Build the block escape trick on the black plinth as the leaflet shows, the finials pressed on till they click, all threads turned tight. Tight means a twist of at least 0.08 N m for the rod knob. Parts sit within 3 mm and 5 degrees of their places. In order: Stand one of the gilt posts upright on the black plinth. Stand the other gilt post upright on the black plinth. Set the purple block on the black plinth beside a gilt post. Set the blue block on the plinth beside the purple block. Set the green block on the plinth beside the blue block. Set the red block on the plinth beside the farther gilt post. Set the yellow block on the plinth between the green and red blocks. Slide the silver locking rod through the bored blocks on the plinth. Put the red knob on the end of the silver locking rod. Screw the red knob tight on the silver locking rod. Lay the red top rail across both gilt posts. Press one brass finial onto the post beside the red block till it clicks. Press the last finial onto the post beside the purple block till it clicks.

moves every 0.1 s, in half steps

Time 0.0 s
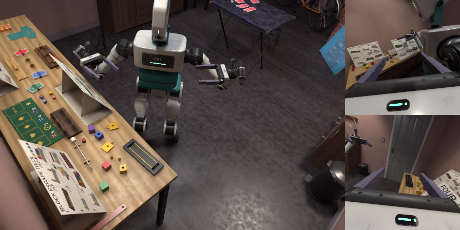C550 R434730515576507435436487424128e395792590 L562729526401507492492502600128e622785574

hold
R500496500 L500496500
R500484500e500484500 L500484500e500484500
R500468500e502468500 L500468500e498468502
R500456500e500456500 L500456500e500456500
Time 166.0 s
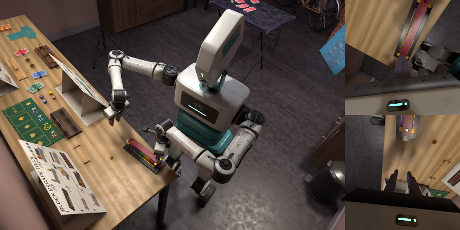C550 R447765456480596518434500425032e447705518 L509772406492600501515500599000e571705357

hold
hold
L502512500
L502516500
L502522498
L502524500
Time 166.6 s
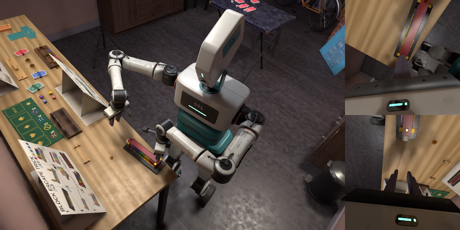C550 R447765456480596518434500425032e447705518 L509772406492600501515500599000e571705357

L502526500
L502524500
L502518498
L502512500
L502508500
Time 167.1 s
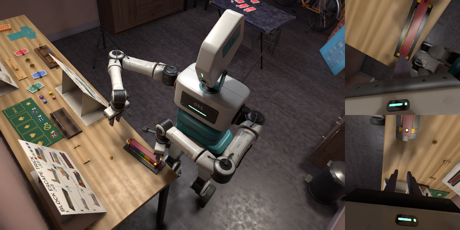C550 R447765456480596518434500425032e447705518 L509772406492600501515500599000e571705357

hold
L502506500
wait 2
L502502500502500498528
L502498500
L500498500500500500500
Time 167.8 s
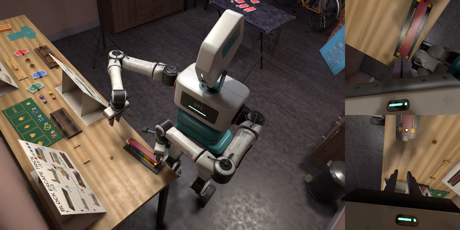C550 R446765456480596518434500425032e447705518 L509772406493600502515499599014e571705357

hold
hold
hold
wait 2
L500510500
L500522500
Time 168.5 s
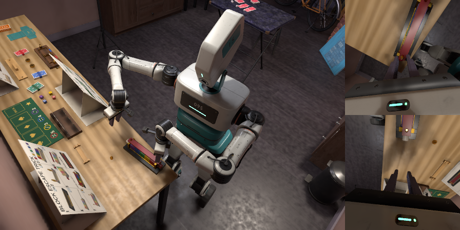C550 R446765456480596518434500425032e447705518 L509773406493600501515500599028e571705357

L500524500
L502520500
L500514500
L500510500
hold
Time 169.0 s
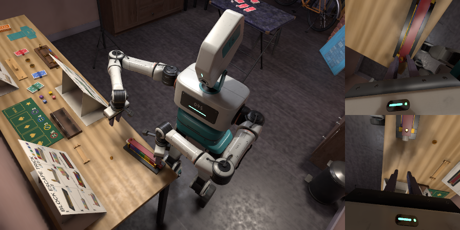C550 R446765456480596518434500425032e447705518 L509777406493600501515500599028e571708357

hold
hold
L500500500500500500472
hold
hold
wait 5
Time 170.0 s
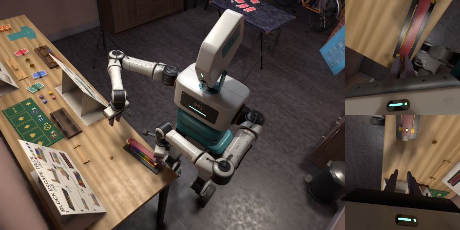C550 R446765456480596518434500425032e447705518 L509777406493600501515500599015e571708357

L500496500
L500494500
L500494500
hold
hold
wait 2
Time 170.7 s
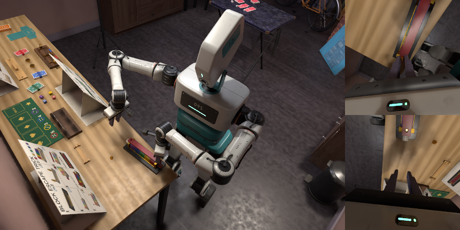C550 R446765456480596518434500425032e447705518 L509776406493600501515500599015e571707357

L500502500
L500504500
L500506500
L500506500
hold
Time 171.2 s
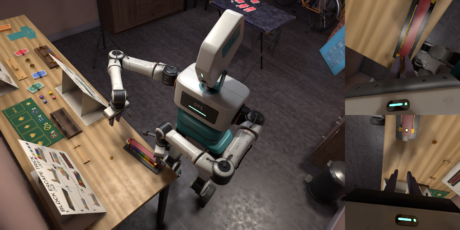C550 R447765456480596518434500425032e447705518 L509777406493600501515500599015e571708357

hold
L500502500500500500512
hold
hold
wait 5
R501512476486508489504 L500474500
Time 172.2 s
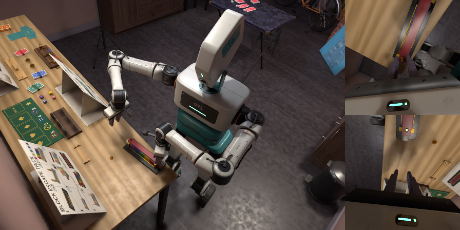C550 R446765456480596518434500425032e447705518 L509778406493600501515500599027e571708357

R502526450473516479500 L502446498500500502500
R500536436463520473500 L510436490504506510500
R501540424455522468500 L523442479509514522500
R499538418451522466500 L537456467513522534500
R499534416451524466500 L546468460516530543500
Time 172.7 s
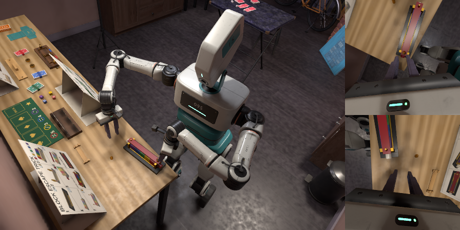C550 R447775438507599485421496439036e449708523 L514763402476597508525498597027e587704348

R497532416451524466500 L550474458518532547500
R497532420453524466500 L550474460518530545500
R494526434461520473500 L543478468515526537500
R494518450469516481500 L531484475511518528500
R495510472480510489500 L517490485507510516500
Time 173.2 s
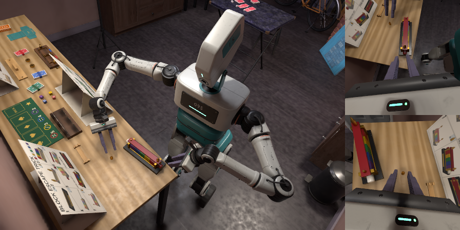C550 R446782419525581447410500457036e450712525 L526756392447579530549500587027e631715344

hold
hold
hold
hold
R502516496
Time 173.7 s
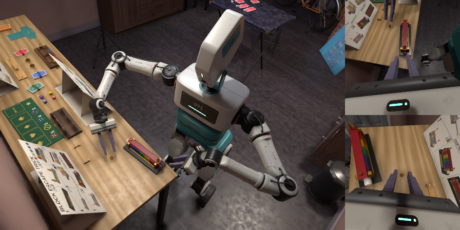C550 R445783418525579444409500459036e450712525 L527756391446577532551500586027e633716345

R504532492
R506536490
R504534490
R504532492
R502528494e495502486
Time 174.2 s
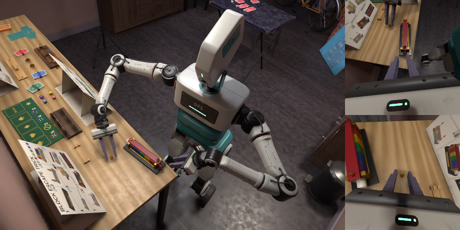C550 R447792415526579444409500459036e449715522 L527756391446578532551500586027e633716345

R502516496
hold
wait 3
R500500500500500500464
hold
hold
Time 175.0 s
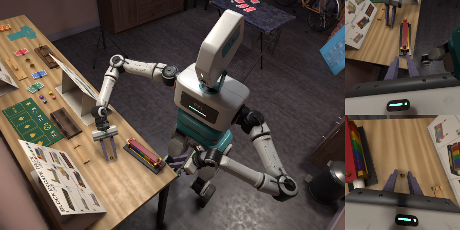C550 R447794415525579444409500459036e448715521 L527756391446578532551500586027e633716345

hold
hold
hold
R500482500
R502452502
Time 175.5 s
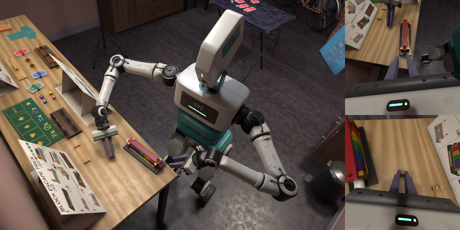C550 R447792415525579444409500459015e448714521 L527756391446578532551500586027e633716345

R516432513500496500500
R537428529500490500500
R556434544500486500500
R570442553500484500500
R576448557500482498500
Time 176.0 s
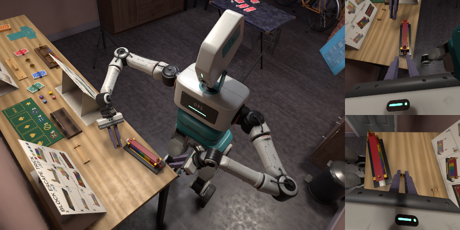C550 R458774424529579446413499451015e453709533 L527756391446578532551500586027e633716345

R576450559500480498500
R564472550500482498500
R543512534502488498500
R521528515
R508516504500498498500
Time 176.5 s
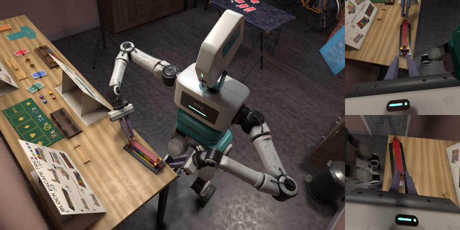C550 R472771434536579450419500441015e459707541 L527756391446578532551500586027e633716345

hold
hold
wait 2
R500502500
R502506498
R502510498
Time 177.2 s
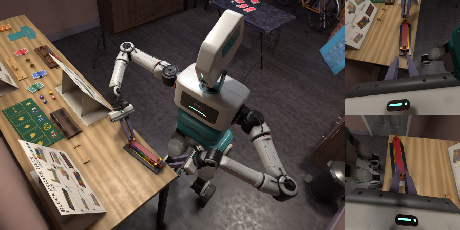C550 R473772435537579451420500441015e459707541 L527756391446578532551500586027e633716345

R500512500
R498512500
R500512500
R500514500
R500514500
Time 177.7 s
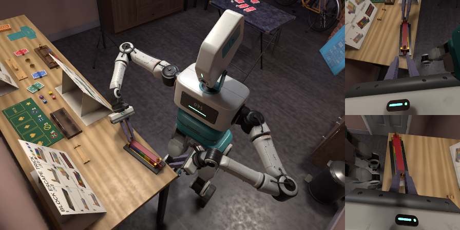C550 R473776434537579451420500440015e459707541 L527756391446578532551500586027e633716345

hold
hold
hold
R500510502
R500514502
R500518502
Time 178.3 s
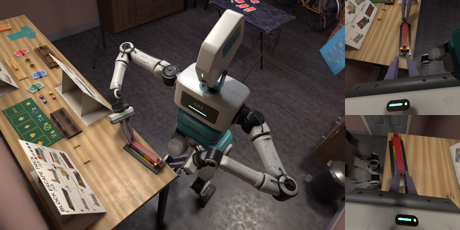C550 R473776434537578450420499441015e459707541 L527756391446578532551500586027e633716345

R500522502
hold
R500520502
hold
R500518502
R500512502
R500504502
R500496502
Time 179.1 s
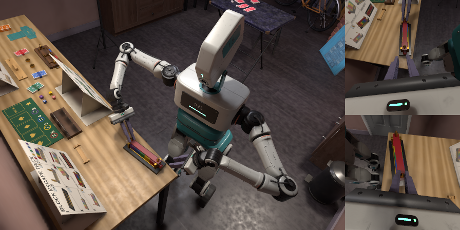C550 R473777434537578450420500441015e459707541 L527756391446578532551500586027e633716345

R500490500
R500490500
R500494500
hold
hold
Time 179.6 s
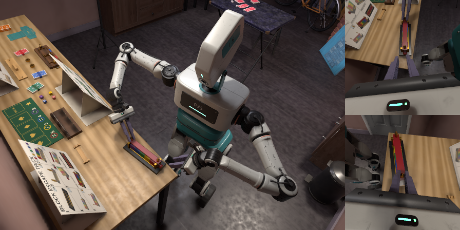C550 R473775434537579451420500441015e459707541 L527756391446578532551500586027e633716345

hold
R500502500
R500506500
R500506500
R500506500
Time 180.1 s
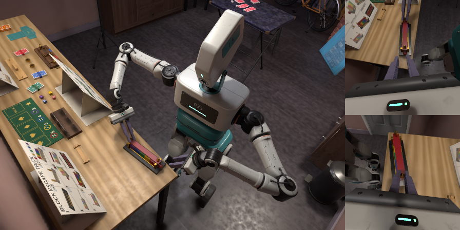C550 R473776434537579450420500441015e458707541 L527756391446578532551500586027e633716345

hold
hold
hold
R500500502500502500510
R500500500500500500507
hold
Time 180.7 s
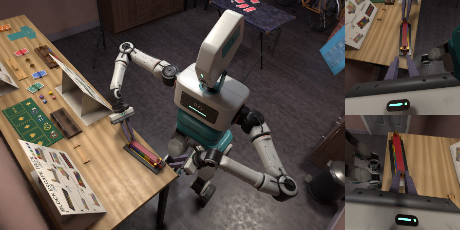C550 R473777434536579450419500441015e459707541 L527756391446578532551500586027e633716345

R500500500
hold
hold
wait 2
R496474504500502500523
R490446510
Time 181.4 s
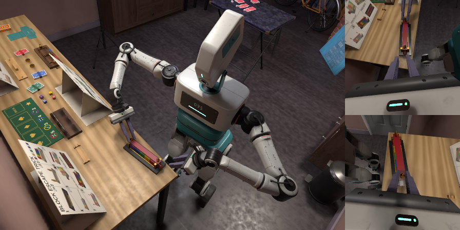C550 R472774435536579450419500441022e459707541 L527756391446578532551500586027e633716345

R481430515
R471426521
R461424525
R455428528
R459440525
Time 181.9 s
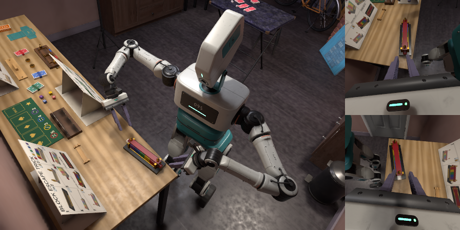C550 R464754441536579450419500441045e463705546 L527756391446578532551500586027e633716345

R469454519
R484476509
hold
R500500500
hold
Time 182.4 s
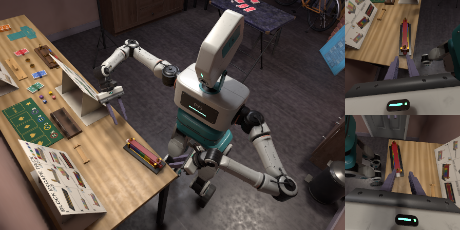C550 R459748444536579450419500441045e463705546 L527756391446578532551500586027e633716345

hold
hold
hold
hold
hold
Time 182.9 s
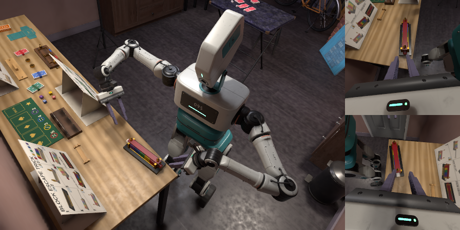C550 R459748444536579450419500441045e463705546 L527756391446578532551500586027e633716345

done
